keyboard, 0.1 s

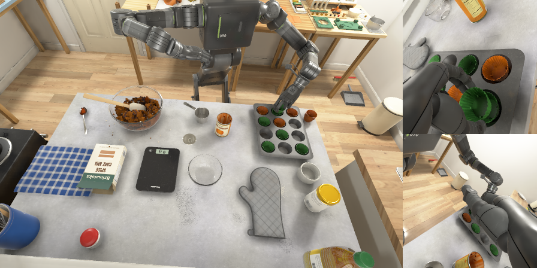R 1 562 754, 24 97 9, 90 -26 34, 0, tips 64 96 80, 23 81 105, 5 84 111, -13 78 106, -32 68 91. L 464 791 751, 0 100 0, 76 0 65, 53, tips 15 -11 125, 24 -79 125, 6 -79 125, -10 -42 59, -21 -41 54. Base. Camera 865, 3 82 57, 100 -4 0

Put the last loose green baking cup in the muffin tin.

L> d15 r2 s16 x15
